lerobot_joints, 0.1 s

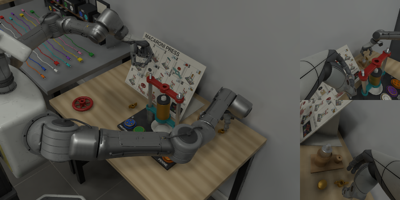R joints 63 48 -56 54 96 -54 -32, 818 -360 823, -1 1 -100, 75 66 0, 48, tips 13 18 134, 26 83 136, 7 83 135, -11 43 71. L joints 76 45 -54 120 66 -72 78, 601 -33 1081, -14 -36 -92, -94 35 0, 7, tips 17 -36 122, 18 -69 124, 7 -48 68, -11 -47 60. Torso joints 663. Base. Camera -134 -847 1869, 52 53 -67, 73 -68 2
{"right_j1.pos": 62.9, "right_j2.pos": 48.0, "right_j3.pos": -55.6, "right_j4.pos": 54.0, "right_j5.pos": 95.7, "right_j6.pos": -53.9, "right_j7.pos": -32.2, "right_grip.pos": 47, "right_thumb_x.pos": 13.3, "right_thumb_y.pos": 18.2, "right_thumb_z.pos": 134.0, "right_index_x.pos": 25.6, "right_index_y.pos": 82.8, "right_index_z.pos": 135.5, "right_middle_x.pos": 6.7, "right_middle_y.pos": 82.9, "right_middle_z.pos": 135.3, "right_ring_x.pos": -10.6, "right_ring_y.pos": 43.4, "right_ring_z.pos": 71.4, "left_j1.pos": 76.3, "left_j2.pos": 45.2, "left_j3.pos": -53.6, "left_j4.pos": 120.4, "left_j5.pos": 66.0, "left_j6.pos": -72.4, "left_j7.pos": 77.6, "left_grip.pos": 6, "left_thumb_x.pos": 17.2, "left_thumb_y.pos": -35.9, "left_thumb_z.pos": 122.4, "left_index_x.pos": 17.9, "left_index_y.pos": -69.2, "left_index_z.pos": 124.0, "left_middle_x.pos": 6.7, "left_middle_y.pos": -48.3, "left_middle_z.pos": 67.8, "left_ring_x.pos": -11.1, "left_ring_y.pos": -46.6, "left_ring_z.pos": 60.0, "t1.pos": 662.6, "forward.pos": 0.0, "left.pos": 0.0, "turn_left.pos": 0.0}

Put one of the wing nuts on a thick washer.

{"right_j1.pos": 62.5, "right_j2.pos": 47.8, "right_j3.pos": -55.7, "right_j4.pos": 54.2, "right_j5.pos": 95.1, "right_j6.pos": -53.1, "right_j7.pos": -32.2, "right_grip.pos": 46, "right_thumb_x.pos": 13.2, "right_thumb_y.pos": 18.8, "right_thumb_z.pos": 134.0, "right_index_x.pos": 25.6, "right_index_y.pos": 82.7, "right_index_z.pos": 135.5, "right_middle_x.pos": 6.7, "right_middle_y.pos": 82.9, "right_middle_z.pos": 135.4, "right_ring_x.pos": -10.6, "right_ring_y.pos": 43.5, "right_ring_z.pos": 71.4, "left_j1.pos": 79.1, "left_j2.pos": 40.2, "left_j3.pos": -54.5, "left_j4.pos": 116.6, "left_j5.pos": 65.5, "left_j6.pos": -72.5, "left_j7.pos": 77.4, "left_grip.pos": 0, "left_thumb_x.pos": 18.7, "left_thumb_y.pos": -43.3, "left_thumb_z.pos": 119.4, "left_index_x.pos": 19.4, "left_index_y.pos": -60.7, "left_index_z.pos": 120.0, "left_middle_x.pos": 6.7, "left_middle_y.pos": -48.1, "left_middle_z.pos": 68.0, "left_ring_x.pos": -11.1, "left_ring_y.pos": -46.4, "left_ring_z.pos": 60.3, "t1.pos": 662.5, "forward.pos": 0.0, "left.pos": -0.1, "turn_left.pos": 0.0}
